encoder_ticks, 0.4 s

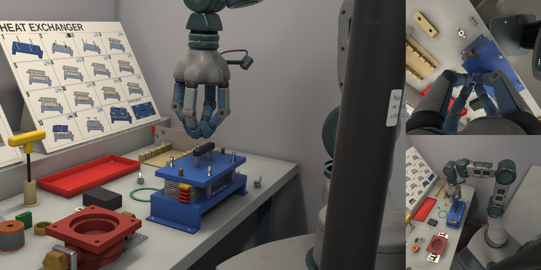R joints 39 -72 -2 109 0 73 -95, 448 71 138, 0 0 -100, -64 77 0, 11, tips 0 -14 157, 15 0 158, 0 16 157, -15 0 158. Torso joints 527. Base. Camera -356 491 369, 85 -45 -26, -46 -89 5
2486,1224,2028,3292,2045,2873,965,11,0,-14,157,15,0,158,0,16,157,-15,0,158,527,0,0,2048

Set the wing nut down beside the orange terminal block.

2399,1368,2167,3111,2039,2914,1144,0,0,-7,153,2,0,151,0,4,151,-2,0,151,527,0,0,2048
